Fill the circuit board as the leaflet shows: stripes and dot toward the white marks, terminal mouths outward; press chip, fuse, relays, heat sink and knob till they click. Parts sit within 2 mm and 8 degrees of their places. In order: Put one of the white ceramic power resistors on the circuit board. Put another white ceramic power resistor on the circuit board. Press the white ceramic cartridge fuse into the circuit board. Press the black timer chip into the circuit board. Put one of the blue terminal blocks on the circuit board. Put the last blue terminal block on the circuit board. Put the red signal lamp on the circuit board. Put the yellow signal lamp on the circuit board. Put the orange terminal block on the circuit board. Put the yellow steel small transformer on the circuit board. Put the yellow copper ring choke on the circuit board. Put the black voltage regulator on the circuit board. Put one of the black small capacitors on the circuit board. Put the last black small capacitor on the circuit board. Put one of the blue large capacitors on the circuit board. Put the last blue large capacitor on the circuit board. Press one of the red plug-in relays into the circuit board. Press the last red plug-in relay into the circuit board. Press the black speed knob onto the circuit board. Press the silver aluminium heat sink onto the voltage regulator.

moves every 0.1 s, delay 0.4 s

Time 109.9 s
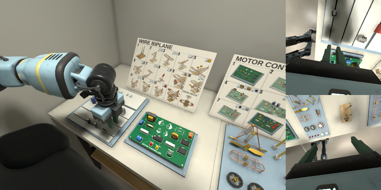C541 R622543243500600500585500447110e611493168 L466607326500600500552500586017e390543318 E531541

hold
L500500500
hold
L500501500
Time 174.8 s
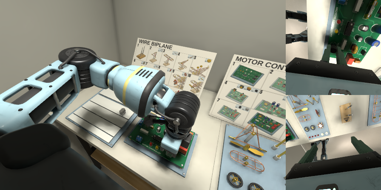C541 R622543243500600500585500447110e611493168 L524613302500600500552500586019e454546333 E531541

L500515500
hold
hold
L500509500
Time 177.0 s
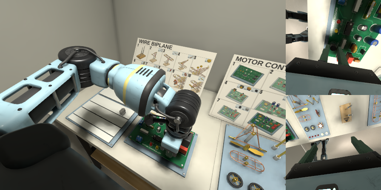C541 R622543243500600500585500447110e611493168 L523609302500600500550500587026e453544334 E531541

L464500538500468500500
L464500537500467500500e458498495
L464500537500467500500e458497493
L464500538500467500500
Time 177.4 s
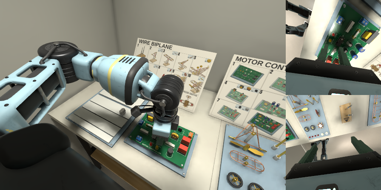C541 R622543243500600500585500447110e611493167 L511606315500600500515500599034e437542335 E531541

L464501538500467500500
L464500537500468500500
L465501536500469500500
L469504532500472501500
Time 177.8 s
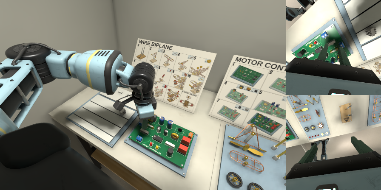C541 R623544243500600500585500447110e611493168 L496607331500600500466500594034e419542332 E531541

L474508527500477501500
L481511521500483500500
L488512513500489500500
L494510506501494500500
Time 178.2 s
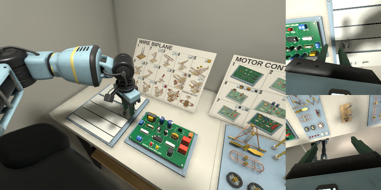C541 R623544243500600500585500447110e611493168 L481607347500600500427500569034e407544328 E531541

L498505502
hold
L500500500
hold
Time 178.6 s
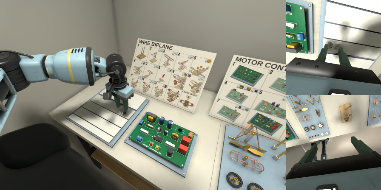C541 R622544243500600500585500447110e611493168 L475612353500600500416500554034e403546326 E531541

L500502500e502497501
L501506500
L501510501
L500514500
L500513500
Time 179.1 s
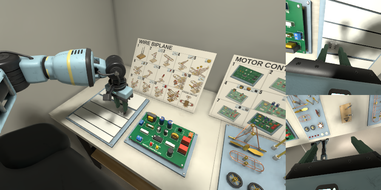C541 R622544243500600500585500447110e611493168 L475613353500600500416500554034e403545326 E531541

L500508500
L500504500
hold
hold
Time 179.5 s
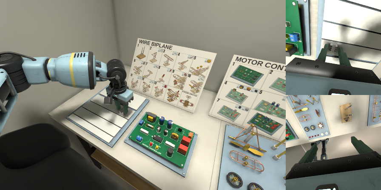C541 R622544243500600500585500447110e611493168 L475617353500600500416500554034e404547327 E531541

L500500500500500500476
hold
hold
hold
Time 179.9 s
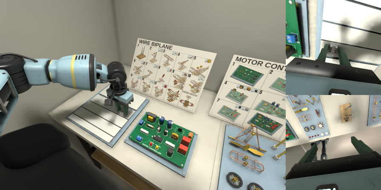C541 R622544243500600500585500447110e611493168 L475619353500600500416500554034e404547327 E531541

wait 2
L502489499
L505477498500503500500
L515467494500511500500
L527464488499519500500
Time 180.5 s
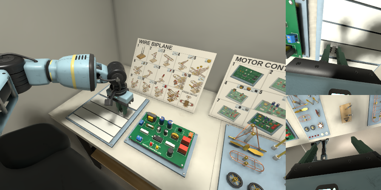C541 R622544243500600500585500447110e611493168 L475619353500600500416500554021e404547327 E531541

L539473483500527501500e530487512
L546486480500532501500e537491513
L550495479500535500500e542496512
L551499479500536500500e544498510
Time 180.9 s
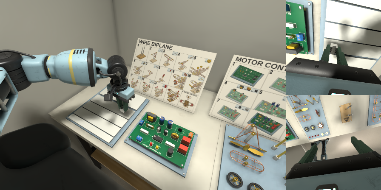C541 R622544243500600500585500447110e611493168 L480608351500600501422500563021e408543328 E531541

L551501479500536500500
L551500479500535500500
L551499478500535499500
L550500478500536499500
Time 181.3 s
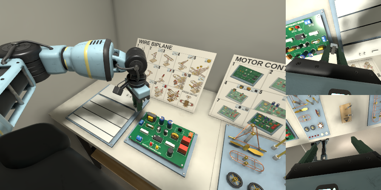C541 R623544243500600500585500447110e611493168 L499602343500600500461500592021e426541333 E531541

L548500480500534500500
L543501483500530500500
L530507487500521500500
L517513493500512500500e517504496
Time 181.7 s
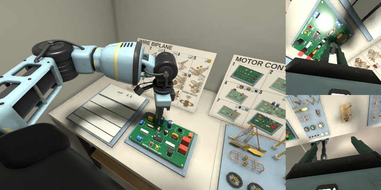C541 R622544243500600500585500447110e611493168 L521602333500600500513500599021e447541334 E531541

L506514498500505499500
L502511500
L499506500500500500500
hold
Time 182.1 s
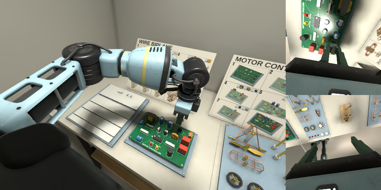C541 R622544243500600500585500447110e611493168 L537604327499600500550500587021e461543332 E531541

L500500500
hold
hold
L500503500
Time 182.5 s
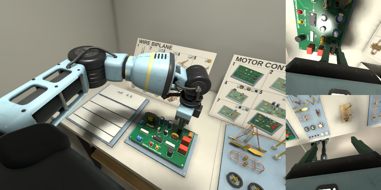C541 R622544243500600500585500447110e611493168 L538608326500600500552500585021e462544332 E531541

L500506500
L500506500
L500505500
L500504500
L500504500
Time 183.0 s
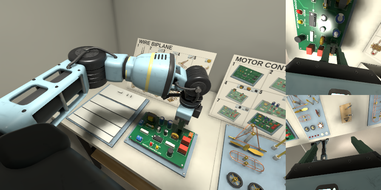C541 R622544243500600500585500447110e611493168 L538609326500600500552500585021e462545332 E531541

hold
hold
hold
L500503500
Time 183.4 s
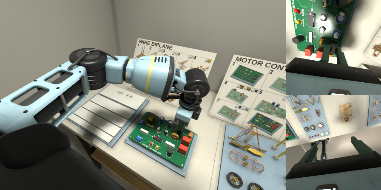C541 R622544243500600500585500447110e611493168 L538611326500600500552500585021e462546332 E531541

L500507500
L500509500
L500508500
L500507500
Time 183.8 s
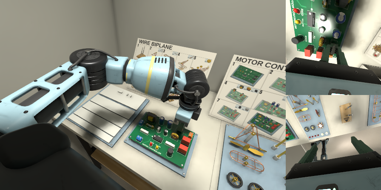C541 R622544243500600500585500447110e611493168 L538612326500600500552500585021e462546332 E531541

L500505500
hold
hold
L500507500
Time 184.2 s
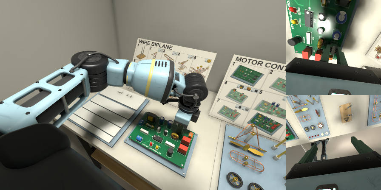C541 R622544243500600500585500447110e611493168 L538615326500600500552500585021e462548331 E531541

L500510500
L500514500
L500517500
hold
hold
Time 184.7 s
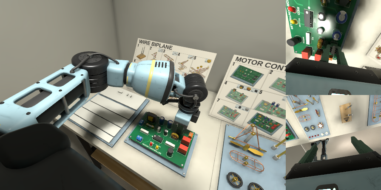C541 R623544243500600500585500447110e611493168 L539615327500600500552500585021e463548332 E531541

L500519500
L500521500
hold
R502501502 L501501502
hold
